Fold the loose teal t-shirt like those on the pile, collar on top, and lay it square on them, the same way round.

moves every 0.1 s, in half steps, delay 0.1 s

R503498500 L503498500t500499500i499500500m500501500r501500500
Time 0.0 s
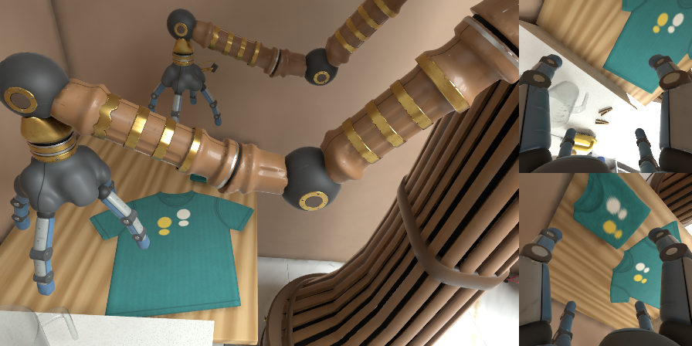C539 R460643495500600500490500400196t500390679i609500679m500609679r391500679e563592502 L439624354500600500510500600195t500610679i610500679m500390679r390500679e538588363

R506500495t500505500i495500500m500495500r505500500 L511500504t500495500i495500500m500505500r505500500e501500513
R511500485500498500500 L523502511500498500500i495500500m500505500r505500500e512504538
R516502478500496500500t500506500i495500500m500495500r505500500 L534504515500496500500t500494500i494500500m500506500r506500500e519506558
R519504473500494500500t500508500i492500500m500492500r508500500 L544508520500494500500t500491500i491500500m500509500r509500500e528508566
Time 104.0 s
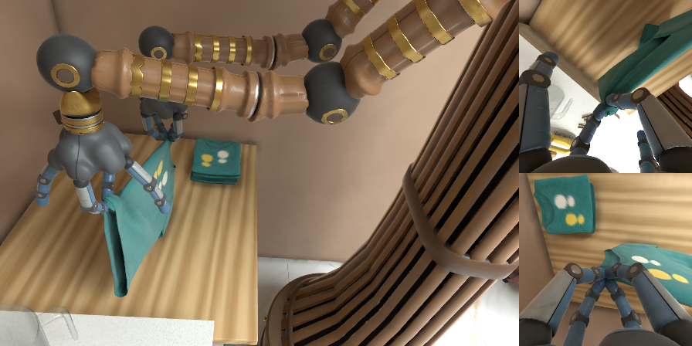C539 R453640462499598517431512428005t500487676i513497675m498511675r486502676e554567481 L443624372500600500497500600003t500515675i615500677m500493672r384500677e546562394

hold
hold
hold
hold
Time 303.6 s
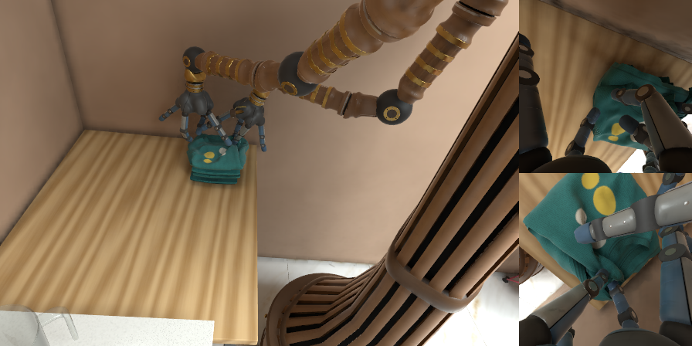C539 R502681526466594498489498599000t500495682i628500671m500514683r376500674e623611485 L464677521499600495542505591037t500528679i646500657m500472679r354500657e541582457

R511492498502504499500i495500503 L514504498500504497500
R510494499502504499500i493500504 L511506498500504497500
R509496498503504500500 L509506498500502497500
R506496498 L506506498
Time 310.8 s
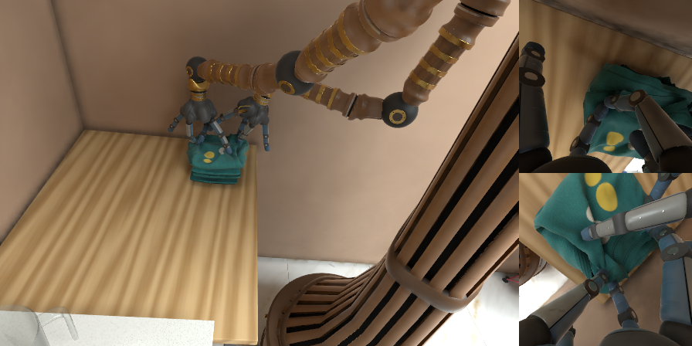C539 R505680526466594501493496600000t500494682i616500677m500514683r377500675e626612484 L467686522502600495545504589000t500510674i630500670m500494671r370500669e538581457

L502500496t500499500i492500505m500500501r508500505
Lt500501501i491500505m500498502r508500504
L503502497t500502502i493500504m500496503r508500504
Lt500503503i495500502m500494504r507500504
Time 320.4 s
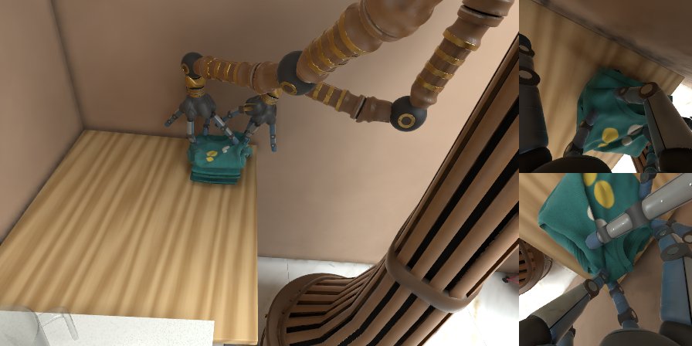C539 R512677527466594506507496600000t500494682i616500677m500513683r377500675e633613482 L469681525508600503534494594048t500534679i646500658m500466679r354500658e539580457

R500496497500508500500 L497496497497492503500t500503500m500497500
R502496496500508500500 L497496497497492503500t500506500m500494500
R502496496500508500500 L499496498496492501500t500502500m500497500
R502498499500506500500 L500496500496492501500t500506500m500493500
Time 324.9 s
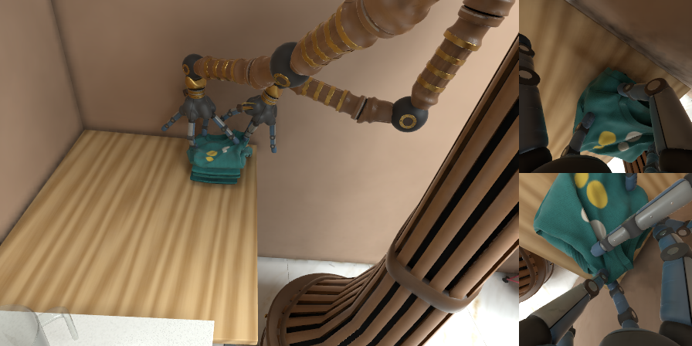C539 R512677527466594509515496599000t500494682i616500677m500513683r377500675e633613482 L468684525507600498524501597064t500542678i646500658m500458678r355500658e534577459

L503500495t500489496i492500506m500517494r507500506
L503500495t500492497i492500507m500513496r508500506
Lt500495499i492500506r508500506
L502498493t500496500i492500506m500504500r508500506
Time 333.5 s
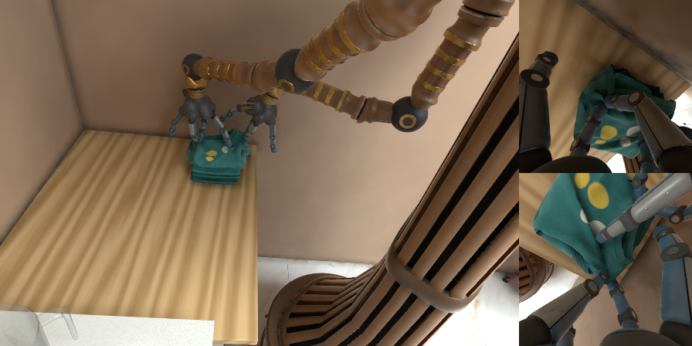C539 R512677527466594509515496599000t500494682i616500677m500513683r377500675e633613482 L468683523507600498524500597000t500511676i616500677m499492674r384500677e537580457

L503508500t500494497m501508496
L503502500t500498498i507500497m501503498r492500497
L503498500t500504501i517500491m501495502r483500491
L503498500t500512503i523500487m501485505r478500487
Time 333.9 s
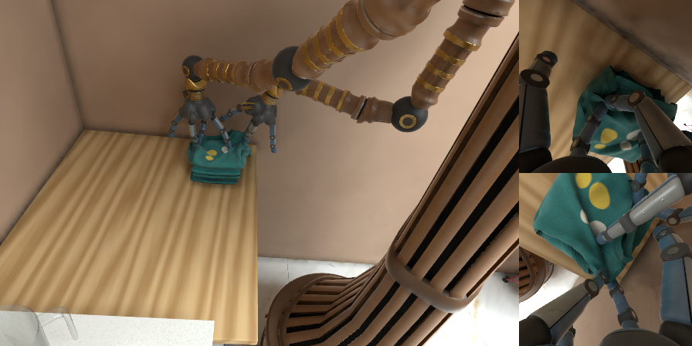C539 R512677527466594509515496599000t500494682i616500677m500513683r377500675e633613482 L468685523507600498524500597001t500512676i623500674m500491674r376500673e536579458

L503498500t500509503i516500489m500488505
L503498500t500512503i515500489m500483505r485500489
L503500500t500504501
L503500500t500507500m500482503
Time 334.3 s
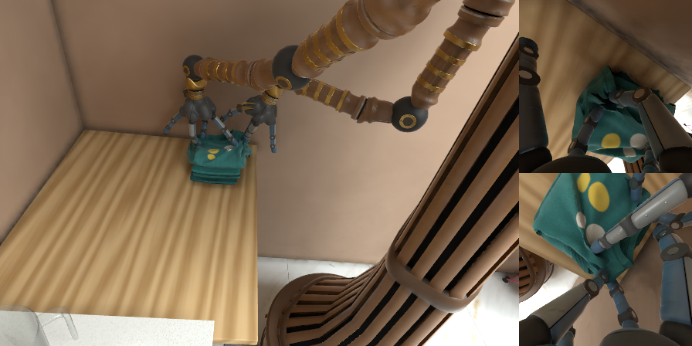C539 R512677527466594509515496599000t500494682i616500677m500513683r377500675e633613482 L468684524507600498524500597027t500525679i644500659m500479677r357500660e536578458

Lt500501499m501486503r496500496
L503500497t500506500m501481503r497500497
L502500499t500504500r497500497
L503500500t500509500m501480502
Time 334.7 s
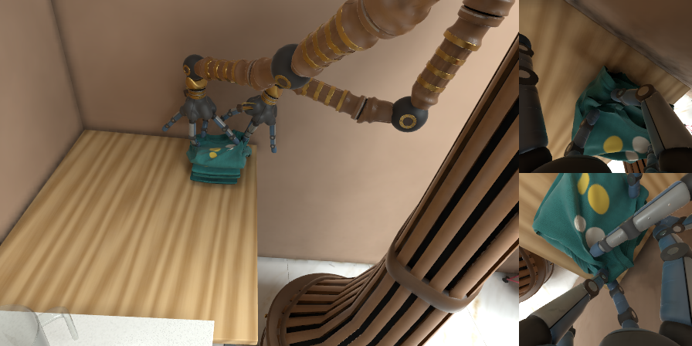C539 R512677527466594509515496599000t500494682i616500677m500513683r377500675e633613482 L468684525507600498524500597043t500530679i646500658m499467678r354500657e535578458

Lt500505500m501484503
Lt500508500m501481502r499500500
Lt500508500m501482502r501500501
L502500496
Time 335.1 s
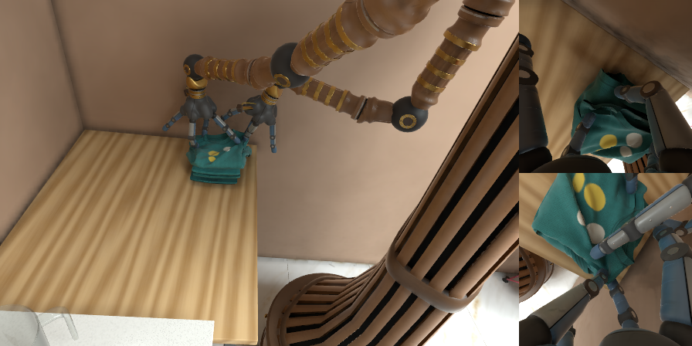C539 R512677527466594509515496599000t500494682i616500677m500513683r377500675e633613482 L468684525507600498524500597065t500539679i646500658m500454678r352500656e535577459

Lr501500501
Lt500495499i499500501m500501500r499500499
Lt500490497i494500505m500513497r501500501
Lt500486496i492500506m500520495r507500505
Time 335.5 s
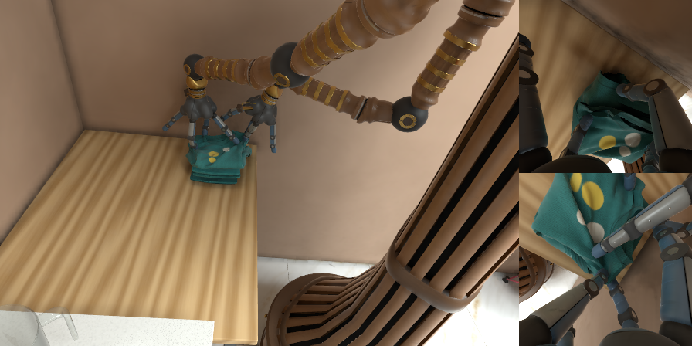C539 R512677527466594509515496599000t500494682i616500677m500513683r377500675e633613482 L468684525507600498524501597065t500537677i644500659m500453677r357500660e535577459

Li492500506r509500507
Li492500506m500511497r508500506
Lt500514504i508500494m500491505r492500493
Lm500486506
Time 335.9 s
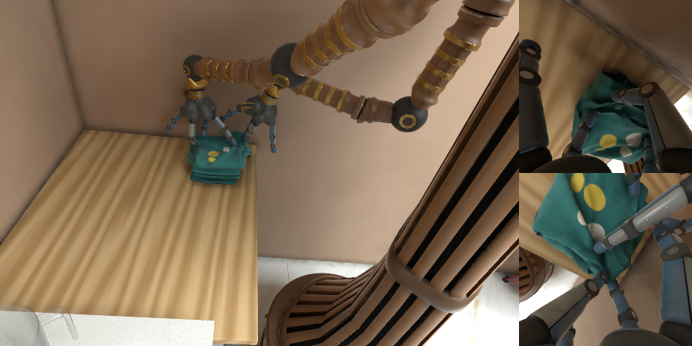C539 R512677527466594509515496599000t500494682i616500677m500513683r377500675e633613482 L468685525507600498524500597044t500531676i637500665m500467675r364500665e535577458

Lm500485506
Lm500487505
Lm500489504
Lm500489503
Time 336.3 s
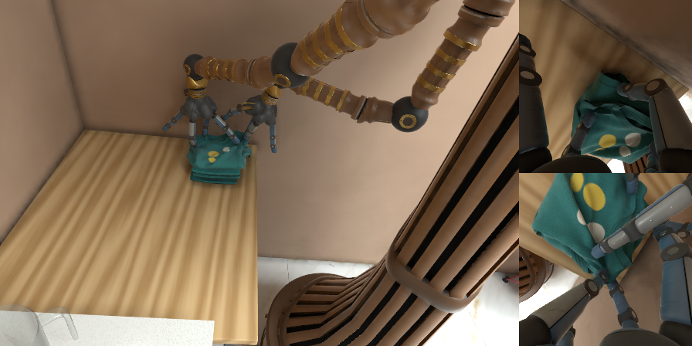C539 R512677527466594509515496599000t500494682i616500677m500513683r377500675e633613482 L468684526507600498524500597065t500543679i646500658m500459679r354500658e535577459

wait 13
Lm501493502
hold
hold
hold
hold
hold
hold
hold
hold
L502498493503500500500t500498500m500501500
L501494492504500499500t500493498i498500502m500510497r504500503
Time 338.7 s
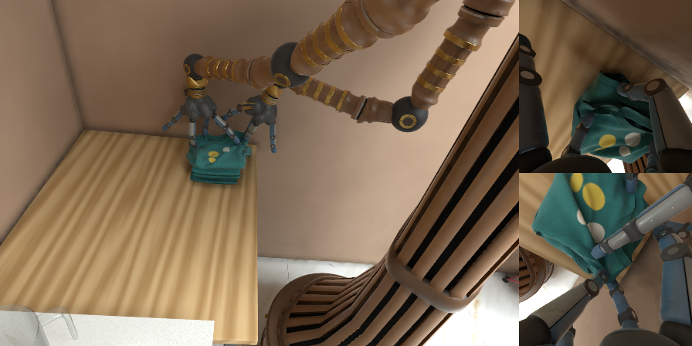C539 R512677527466594509515496599000t500494682i616500677m500513683r377500675e633613482 L468684526506600498524500597066t500543679i646500658m500457679r354500657e536578459

L502494490506500498500t500489496i494500505m500517494r507500506
L502492493i490500508r508500506
L503494495503500500500t500502502i502500498m500496502r496500497
Lt500504502m500494503r495500496
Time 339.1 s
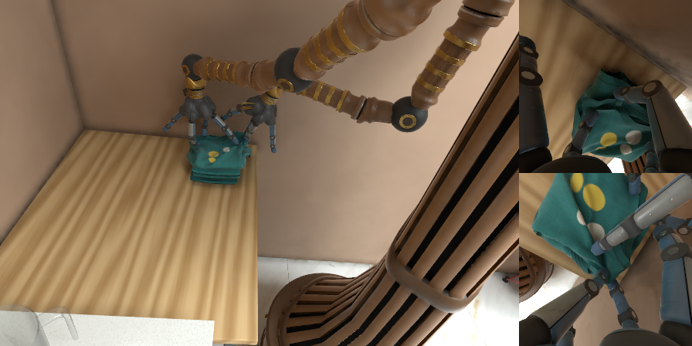C539 R512677527466594509515496599000t500494682i616500677m500513683r377500675e633613482 L468683525507600501524497597041t500533675i639500664m500471674r361500663e538580457

L502498496t500500501i502500498m500500501r499500499
L500498494t500498501i503500497m500501502r498500498
Lt500498501
L500498494t500496501m500501502
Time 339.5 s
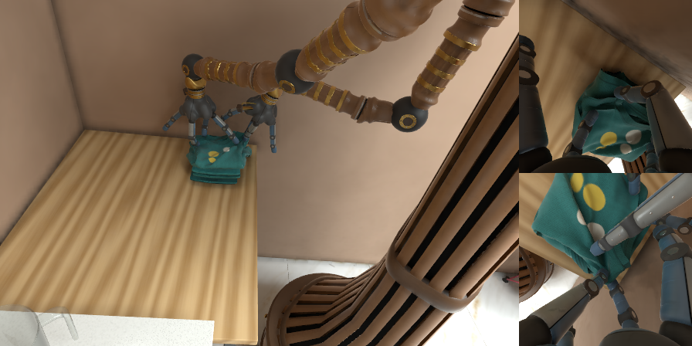C539 R512677527466594509515496599000t500494682i616500677m500513683r377500675e633613482 L468683524507600502524497597048t500534678i644500659m500467678r357500659e538581457

Lm500504500
L503498495t500494500m500505500
L503498495m500505500
Lt500493500m500507500
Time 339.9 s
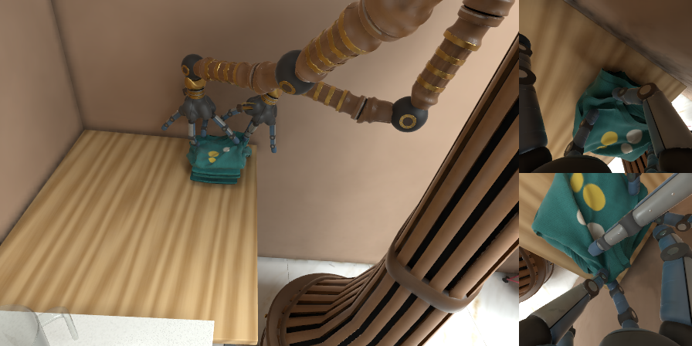C539 R512677527466594509515496599000t500494682i616500677m500513683r377500675e633613482 L468683524507600502524497597039t500529679i646500657m500471679r355500658e539581457

L500498494t500496500m500505500
Lt500494500m500507500
L502498493t500495500
Lt500493500m500507500
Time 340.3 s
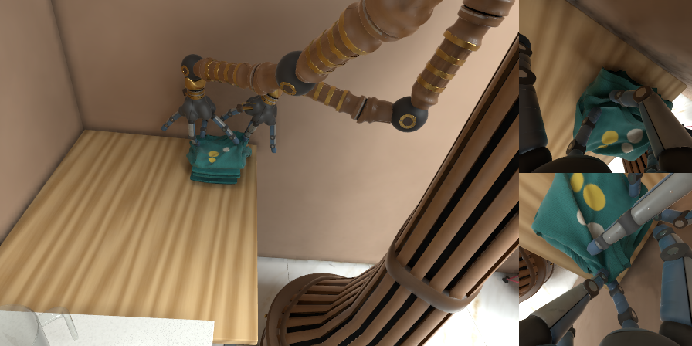C539 R512677527466594509515496599000t500494682i616500677m500513683r377500675e633613482 L468683523507600502524497597026t500523679i646500657m500477679r355500658e539581456

L503500495m500506500
Lt500495500m500506500
L502498496t500495500m500506499
Lt500495500m500506499
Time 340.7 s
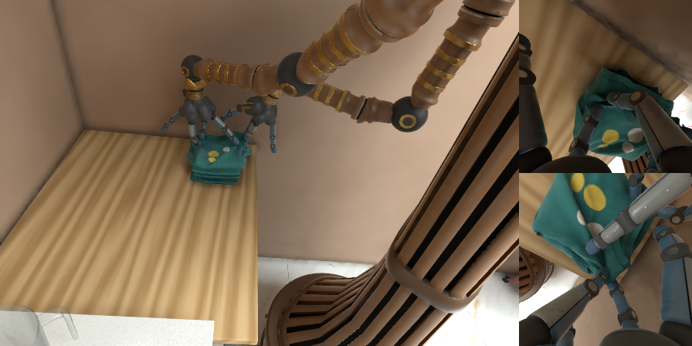C539 R512677527466594509515496599000t500494682i616500677m500513683r377500675e633613482 L468683523507600502524497597013t500516679i646500657m500484680r355500658e539582456

Lt500495500m500506499
Lt500495500m500505500
Lt500495500m500505500
Lt500495500m500506500
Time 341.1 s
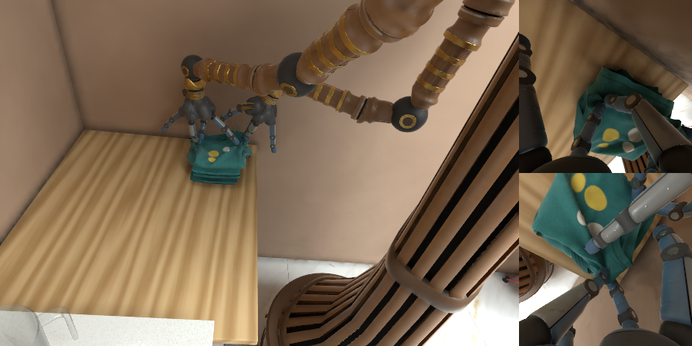C539 R512677527466594509515496599000t500494682i616500677m500513683r377500675e633613482 L468683522507600502524497597001t500510679i646500657m500489679r355500658e539582456

Lt500494500m500508501
Lt500493500m500509500
Lt500493497i499500501m500511495r500500501
Lt500489493i495500504m500519491r504500504
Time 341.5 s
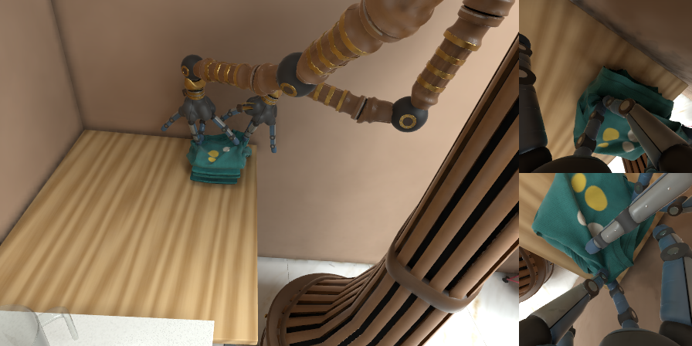C539 R512677527466594509515496599000t500494682i616500677m500513683r377500675e633613482 L468683523507600502524497597000t500506681i646500657m500492683r355500658e539582456

Lt500483490i492500506m500525486r508500506
Li492500506r508500506
Li492500506r508500506
Li492500505r508500506
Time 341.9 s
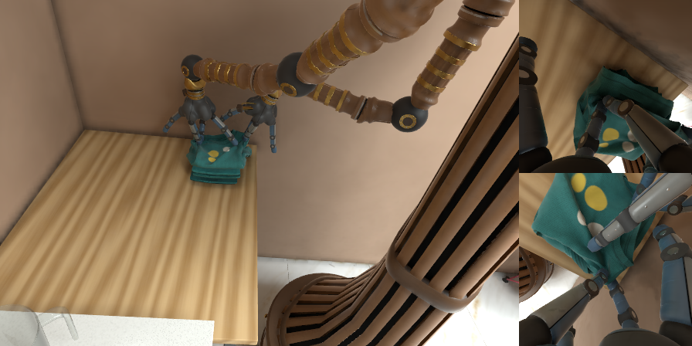C539 R512677527466594509515496599000t500494682i616500677m500513683r377500675e633613482 L468683523507600502524497597000t500506681i638500663m500493683r362500664e539582456

Li492500505r508500505
Li492500505r508500505
Li494500504r508500505
Li494500504r508500505
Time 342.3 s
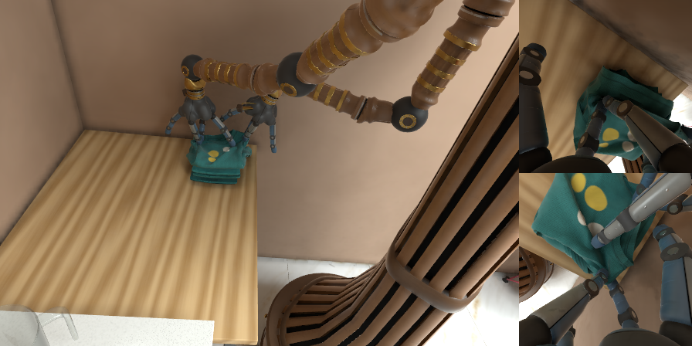C539 R512677527466594509515496599000t500494682i616500677m500513683r377500675e633613482 L468683523507600502524497597000t500506681i628500670m500493683r372500670e539582456

Li494500504r509500505
Li494500504r508500504
Li493500504r506500503
Li493500503r504500502
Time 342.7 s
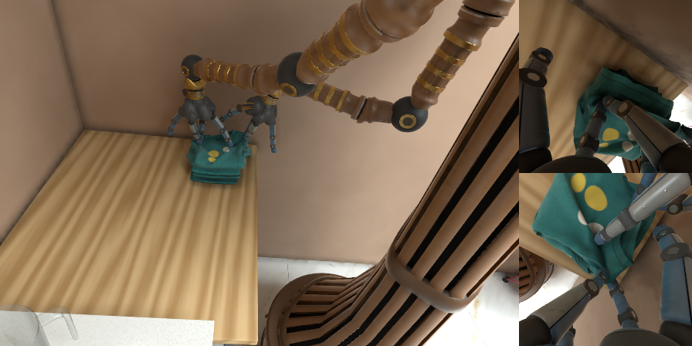C539 R512677527466594509515496599000t500494682i616500677m500513683r377500675e633613482 L468683523507600502524497597000t500506681i621500674m500493683r382500676e539582456

hold
hold
hold
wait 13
L503496497
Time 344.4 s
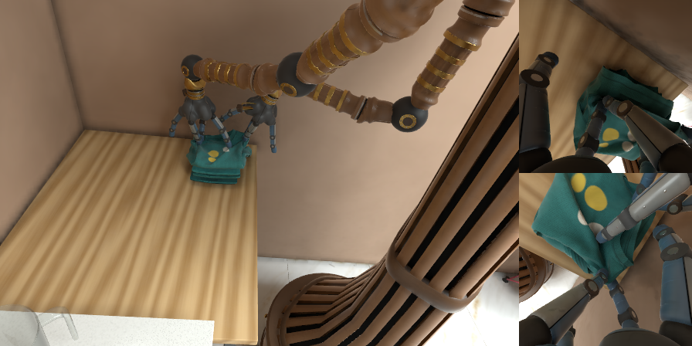C539 R512677527466594509515496599000t500494682i616500677m500513683r377500675e633613482 L468683523507600502524497597000t500506681i615500677m500493683r384500677e539582456

L502494496
L502492496
L502488496
L502484496
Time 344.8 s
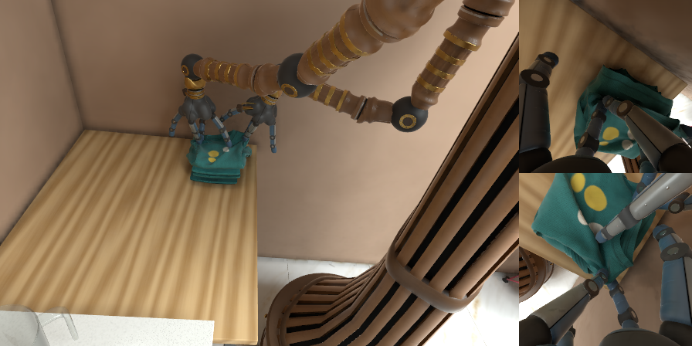C539 R512677527466594509515496599000t500494682i616500677m500513683r377500675e633613482 L468681522507600502524497597000t500506681i615500677m500493683r384500677e541582456

L502484496
L502486496
L502486496
L502488496m500525486
